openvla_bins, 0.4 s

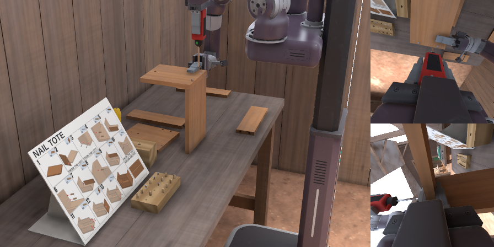R 23 -183 1901, -37 39 -84, 0 91 42, 20. L 48 -334 1794, 0 90 43, 37 -40 84, 46. Base. Camera 1663, 0 -91 -42

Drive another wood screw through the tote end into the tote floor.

128 128 128 128 128 128 0 112 146 91 129 127 130 98 128 128 128
